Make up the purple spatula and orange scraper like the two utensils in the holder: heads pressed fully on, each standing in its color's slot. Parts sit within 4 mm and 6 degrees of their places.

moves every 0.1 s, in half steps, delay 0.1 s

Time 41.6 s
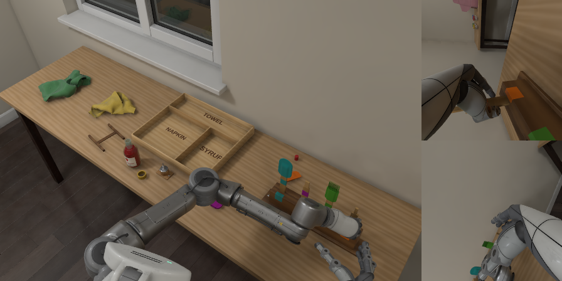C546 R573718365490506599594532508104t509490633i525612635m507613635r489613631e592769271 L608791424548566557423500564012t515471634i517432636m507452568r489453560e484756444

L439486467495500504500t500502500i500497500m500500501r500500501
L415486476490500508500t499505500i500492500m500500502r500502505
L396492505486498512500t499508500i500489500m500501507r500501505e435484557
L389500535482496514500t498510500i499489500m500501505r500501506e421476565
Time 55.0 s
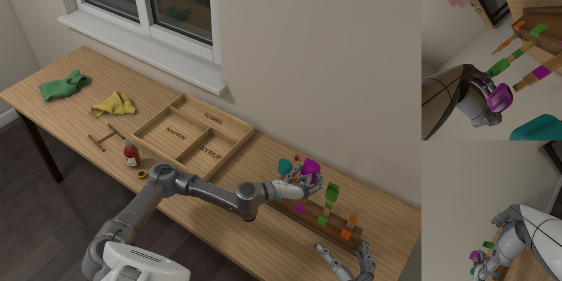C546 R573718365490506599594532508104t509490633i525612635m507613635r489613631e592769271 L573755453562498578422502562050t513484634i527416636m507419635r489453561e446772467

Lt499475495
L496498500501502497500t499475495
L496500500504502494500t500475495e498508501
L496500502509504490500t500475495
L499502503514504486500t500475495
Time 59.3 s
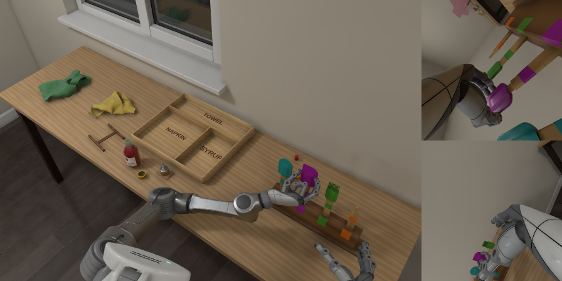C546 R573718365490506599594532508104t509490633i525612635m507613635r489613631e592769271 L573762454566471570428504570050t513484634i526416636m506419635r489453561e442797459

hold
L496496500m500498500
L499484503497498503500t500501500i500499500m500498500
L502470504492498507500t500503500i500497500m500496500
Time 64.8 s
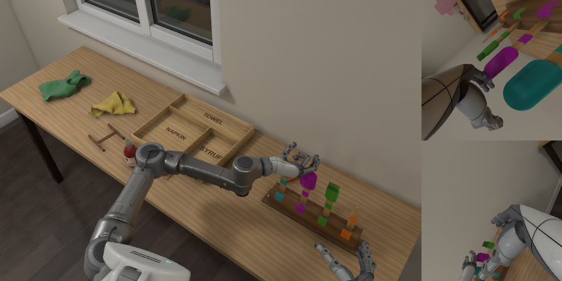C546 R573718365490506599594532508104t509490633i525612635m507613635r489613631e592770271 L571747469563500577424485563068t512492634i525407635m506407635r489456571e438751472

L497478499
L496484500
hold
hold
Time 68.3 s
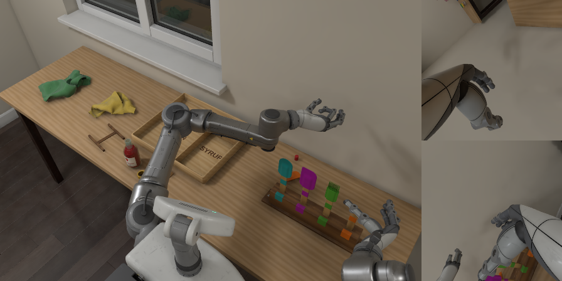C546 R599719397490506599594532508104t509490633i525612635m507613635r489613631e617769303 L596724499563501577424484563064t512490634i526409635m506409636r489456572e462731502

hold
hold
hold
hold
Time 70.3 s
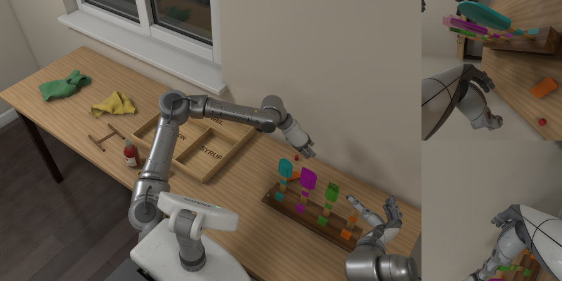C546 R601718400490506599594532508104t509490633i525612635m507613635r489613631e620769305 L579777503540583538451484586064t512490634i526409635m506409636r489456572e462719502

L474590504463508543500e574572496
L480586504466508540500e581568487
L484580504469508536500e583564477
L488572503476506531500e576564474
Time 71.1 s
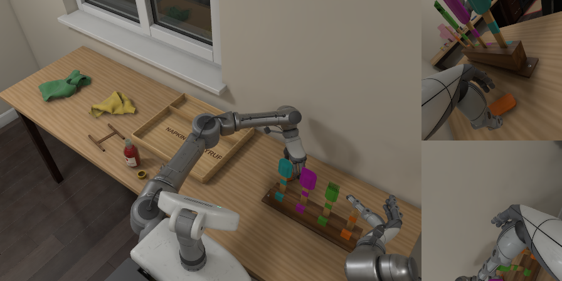C546 R601718400490506599594532508104t509490633i525612635m507613635r489613631e620769305 L571809502498600499465500594064t512490634i526409635m506409636r489456572e487744497

hold
hold
hold
L499506498503500501500t500498500i500502500m501502500
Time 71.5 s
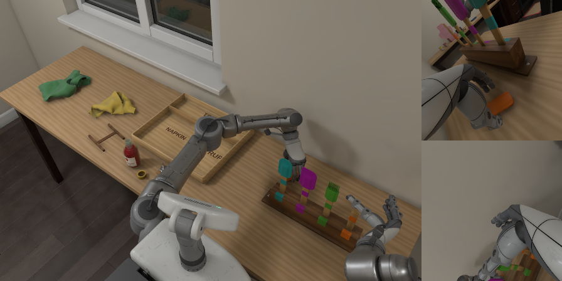C546 R601718400490506599594532508104t509490633i525612635m507613635r489613631e620769305 L571812502497600498465501594064t512490634i526409635m506409636r489456572e488745497

L499516498t501494501i500505500m501505500
L499522498i500505500m500505500
L499520498502500499500t501495500i500505500m500505500
L497516499t501496500i500505500m500505500
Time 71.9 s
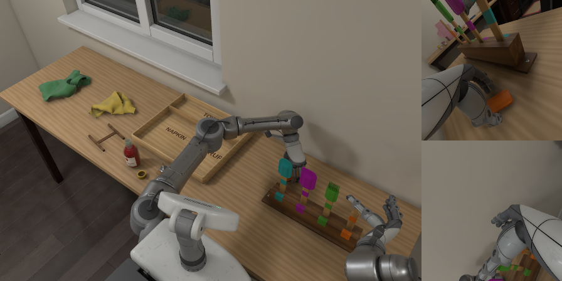C546 R601718400490506599594532508104t509490633i525612635m507613635r489613631e620769305 L571815502496600499465500594054t513484634i526414635m507414636r489456572e489747496

L497512499i500505500m500505500
L496508500t501496500i500505500m500505500
Lt501496500i500505500m500506500
L496500502t501496500i500505500
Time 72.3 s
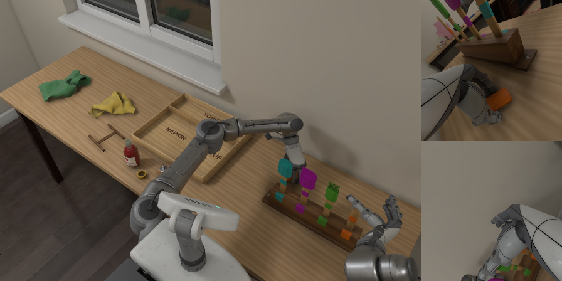C546 R601718400490506599594532508104t509490633i525612635m507613635r489613631e620769305 L572817502497600500466499594044t514480634i526420635m507419635r489456572e489749496

Lt501496500i500505500m500505500
Lt501496500i500505500m500505500
Lt501496500i500505500m500505500
Lt500499500i500501500m500501500
Lt501492499i499503499m500503499r500500499
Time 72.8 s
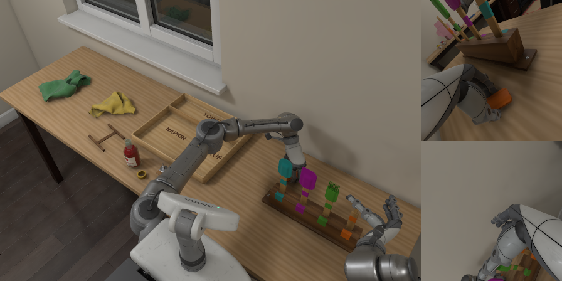C546 R601718400490506599594532508104t509490633i525612635m507613635r489613631e620769305 L572817502497600499465499594035t514477634i526426636m507425636r489456572e489749496

Lt501484496i499507498m499506497r500500497
Lt502478495i499510498m499509497
L497496499t502480495i499510498r500500497
L498478501501500497500t502480495i499511497m500510497r500500497
L500456500504498494500t501480495r500500497
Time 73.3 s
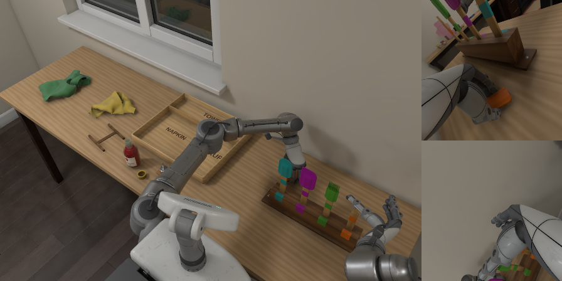C546 R601718400490506599594532508104t509490633i525612635m507613635r489613631e620769305 L572817502496600500465499594033t514475634i526426636m506425635r489456569e489749496

L504424498509496485500t501480495r500500497e471450514
L508400493513494480500t501480495r500499497e457432515
L515384490518492471500t501480495r500499497e446424515
L521382487521490468500t501480495r500499497e446426511
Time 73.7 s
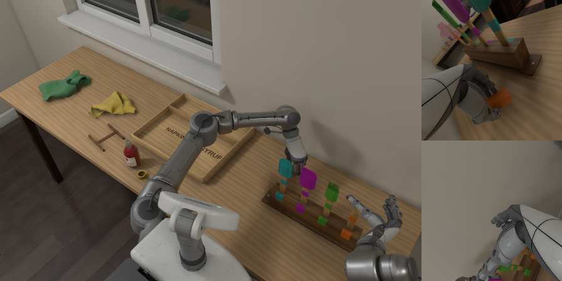C546 R601718400490506599594532508104t509490633i525612635m507613635r489613631e620769305 L573804502505600506463497593033t514475634i526426635m507426635r489456565e483739499

L526380485522488465500t501479495r500499497e450428505
L528380484522488465500t501479495e458430498
L530380484522490465500t501479495r500499499e467434492
L534384482524490464500t501479495r500499499e471438488
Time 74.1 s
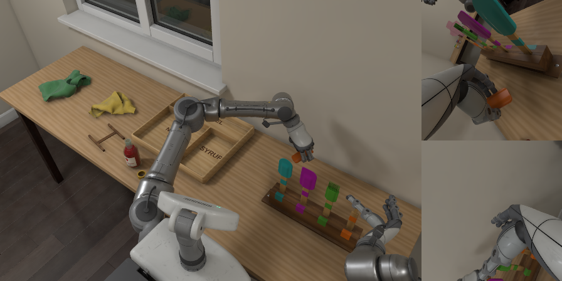C546 R601718400490506599594532508104t509490633i525612635m507613635r489613631e620770305 L580780500527594523454492588033t514475634i526427635m507426635r489455561e472723500

L543390474524490462500t501479494e484442483
L553398466524490462500t501479494e497442476
L566412454524488464500t501479494e516440465
L574426444524488464500t501480495e532438457
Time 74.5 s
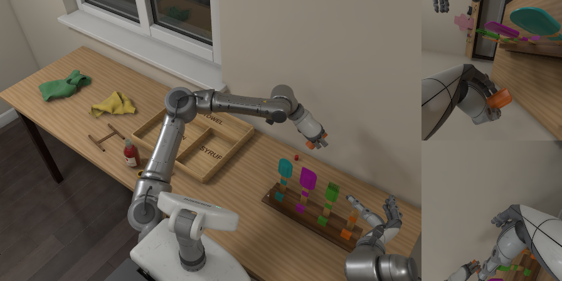C546 R601718400490506599594532508104t509490633i525612635m507613635r489613631e620770305 L590756496546579540445490583032t514475634i526426635m507426635r489454560e468710496

L582440436524490464500t501480495e546450453
L582450430524492464500t501480495e555488471
L575464418522492465500t501480495e565542495
L566474406524490464500t501480495
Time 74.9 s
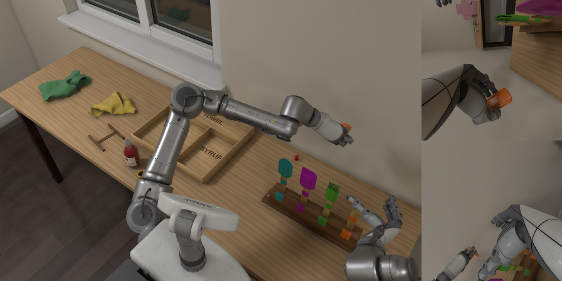C546 R601718399490506599594532508104t509490633i525612635m507613635r489613631e620769305 L607742484559558556437490577032t514475634i526426635m507426635r489454560e476700488

L541490393525488462500t501480495
L515504382525488460500t501480495
L486518376525490460500t501480495
L468528379524490462500t501480495
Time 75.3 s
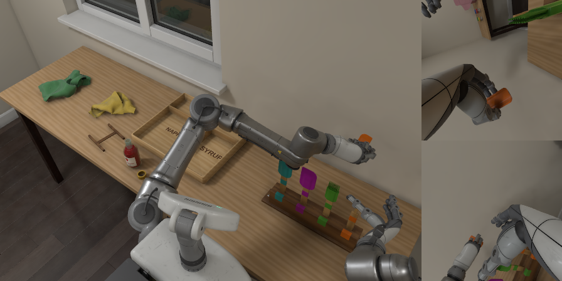C546 R601718400490506599594532508104t509490633i525612635m507613635r489613631e620769305 L617739463565533569429494570032t514475634i526427635m507426635r489454560e489716489

L461534382521490466500t501480495e568564470
L460534385517490472500t501480495
L463534388512492482500t501480495
L468536399507496491500t501480495
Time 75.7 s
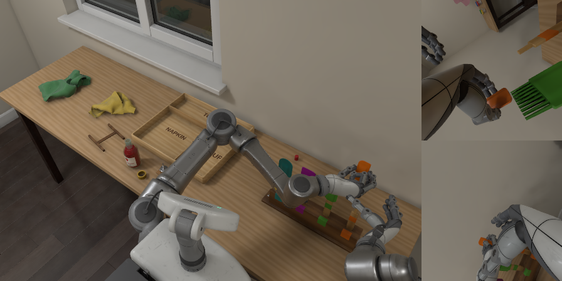C546 R601718400490506599594532508104t509490633i525612635m507613635r489613631e620769305 L610744439566507575425501566032t514475634i526427635m507426635r489454560e502728484

L482542430t501480495e546524460
L498546464t501480495
L509538494t501480495
L511526511t501480495
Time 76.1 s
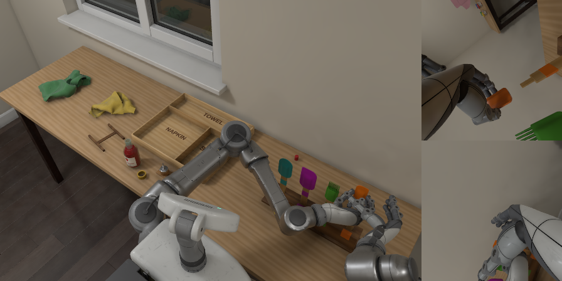C546 R601718399490506599594532508104t509490633i525612635m507613635r489613631e620769305 L607752424565502576424503565032t514475634i526427635m507426635r489454560e512734476

L507512512t501480495
Lt501480495
Lt501480495
Lt501480495
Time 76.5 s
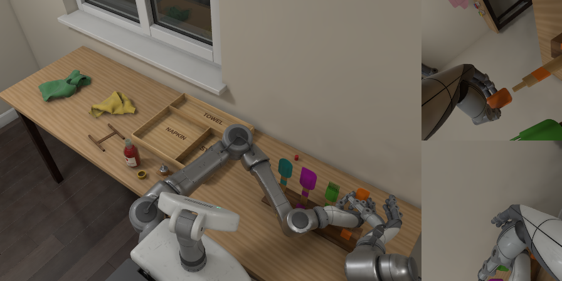C546 R601718400490506599594532508104t509490633i525612635m507613635r489613631e620769305 L609756425564502576423502564032t514475634i526427635m507426635r489454560e513737476

Lt501480495
L497500499501498502500t501480495
L497502497500498504500t501480495
L497502497500498504500t501480495
L496502500500498504500t501480495
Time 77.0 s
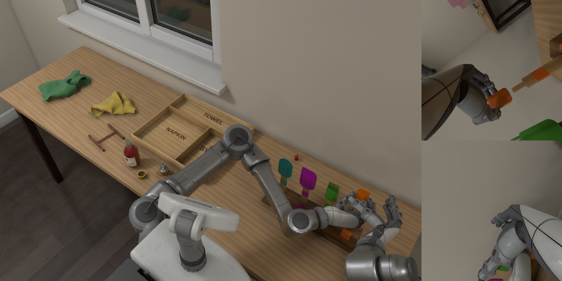C546 R601718400490506599594532508104t509490633i525612635m507613635r489613631e620769305 L609756425564503577423501564032t514475634i526427635m507426635r489454560e513736475

L496504500t501480495
L497508499t501480495
L497510499t501480495
L497510499t501480495
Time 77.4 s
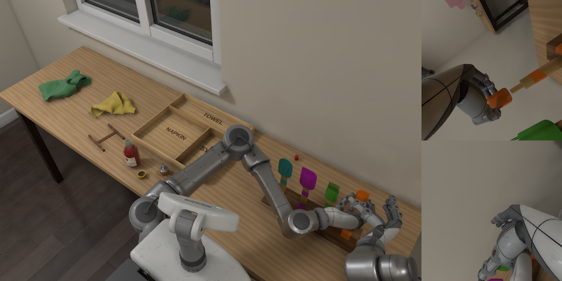C546 R601718400490506599594532508104t509490633i525612635m507613635r489613631e620769305 L609758425563505578422500563032t514475634i526427635m507426635r489454560e514737475

L496510500t501480495
L496510502t501480495
L496510502t501480495
L497510499t501480495
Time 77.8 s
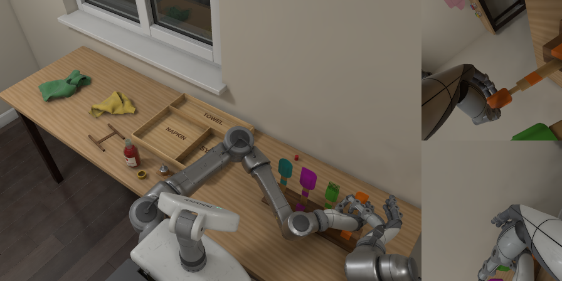C546 R601718400490506599594532508104t509490633i525612635m507613635r489613631e620769305 L609760425563505578422500563032t514475634i526427635m507426635r489454560e514739475

L497510499t501480495
L497510499t501479495
L497508499t501479495
Lt501479495
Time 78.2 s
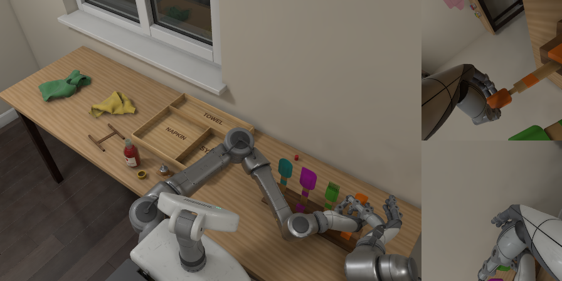C546 R601718399490506599594532508104t509490633i525612635m507613635r489613631e620769305 L609762425563504578422500563032t514475634i526426635m507426635r489454560e514740475

Lt501479495
Lt501479495
L496500500t501483496i498508498m500507498
L496502502t500494499i499503499m500503499
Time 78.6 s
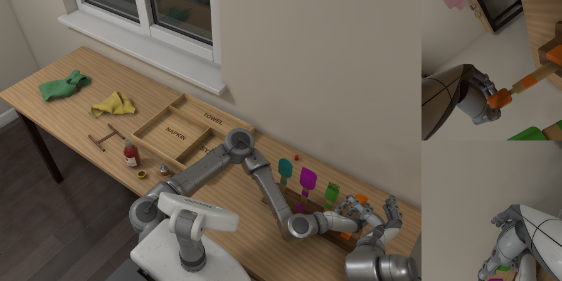C546 R601718400490506599594532508104t509490633i525612635m507613635r489613631e620769305 L609763425563504578422500563033t514475634i526427635m507426635r489454560e514740475

L500504504t500501500i501500500m500499500
Li501500500
L497500503i500499500m500499500
L498486505t500500499i500499500m500499500e496484502
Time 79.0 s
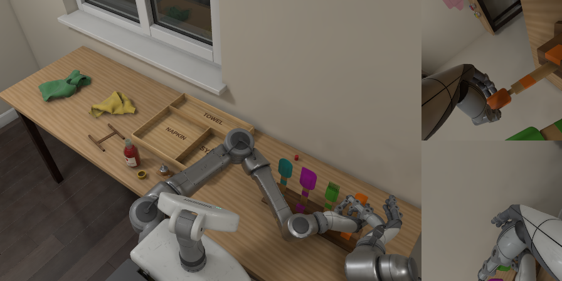C546 R601718400490506599594532508104t509490633i525612635m507613635r489613631e620769305 L609763425563504578422500563036t514477634i526425635m507425635r489454560e514741475

L500468506t500502500i500497500m500497500
L505446511t499506500i500492500m500494500r500501503
L507430517m500493500r500502506
L505422524504500498500t499503500r500503507
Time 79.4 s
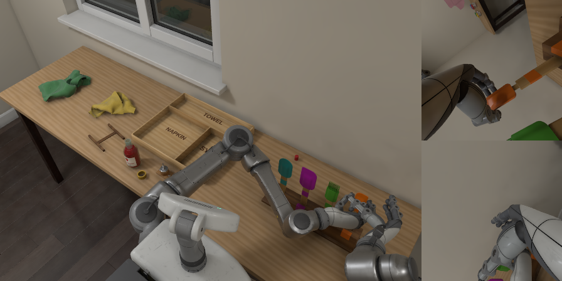C546 R601718400490506599594532508104t509490633i525612635m507613635r489613631e620769305 L610758427563505578422500563042t514479634i526421635m507421635r489454561e513737476

L500422532507500501500r500502507e473440513
L489442548512500508500
L479466560519500514500r500500503
L479496549516502513500
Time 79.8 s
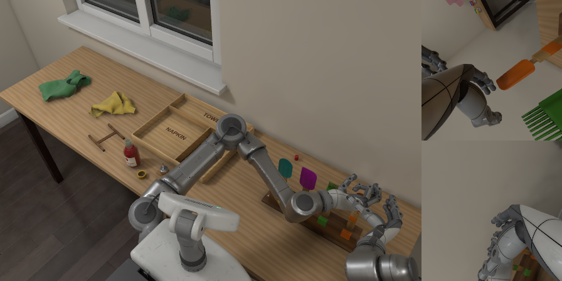C546 R601718400490506599594532508104t509490633i525612635m507613635r489613631e620769305 L610743434563502578422495563050t513483634i526416635m507416635r489457569e507725479

L486512529509500507500r500500501
R497498499 L493522509503500503500i499500500
L496522502
L497522499
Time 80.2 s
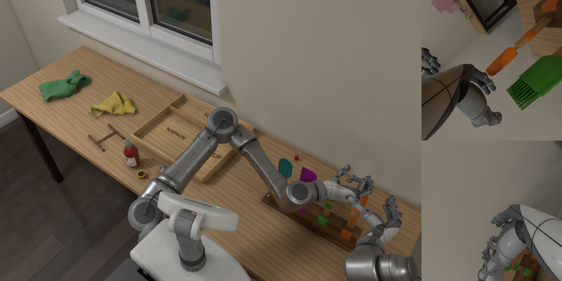C546 R601718400490506599594532508104t509490633i525612635m507613635r489613631e620769305 L608745441563500578423485562050t513483634i526416635m507416635r489457571e502723483

L496522500i501500500
L498526501
L498530501i503498500
L500532500i503497500
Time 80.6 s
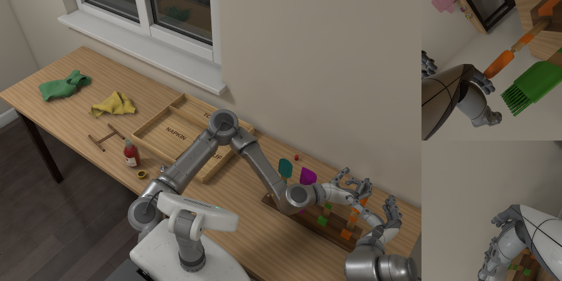C546 R601718399490506599594532508104t509490633i525612635m507613635r489613631e620769305 L607747441563500578423487563049t513483634i522418635m507416635r489457571e502726483

L500534500
L501526502i505497500
L499524503e505500496
Li507497500e506496493
